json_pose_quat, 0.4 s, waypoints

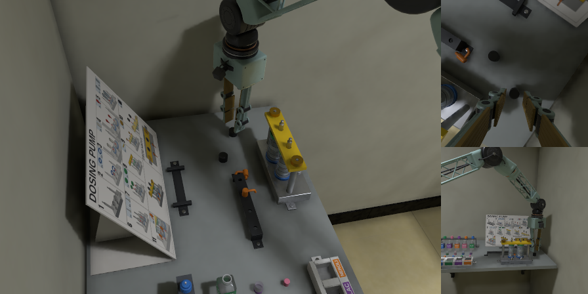R 397 -890 62, 0 -1 -100, 42 -91 1, 40. Base. Camera 658 -42 885, -18 -66 -73, -98 22 4
{"arm": {"position": [0.397, -0.890, 0.062], "rotation": [0.003, 0.977, 0.213, 0.000], "gripper": 0.040}, "base": [0.000, 0.000, 0.000]}

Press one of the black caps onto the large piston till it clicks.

{"arm": {"position": [0.397, -0.890, 0.047], "rotation": [0.002, 0.977, 0.214, 0.000]}}
